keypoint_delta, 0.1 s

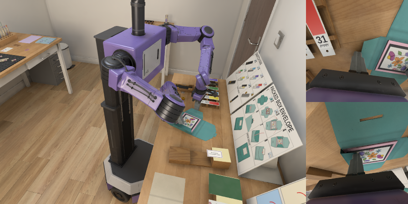R 184 788 827, 40 88 -26, 55 -1 84, 0. L 301 795 966, 0 100 0, -55 0 -84, 0. Base. Camera 813, 2 62 79, 100 -3 0

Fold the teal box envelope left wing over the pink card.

R500505498495501498500501505 L496485492496500496501500504 B500500500
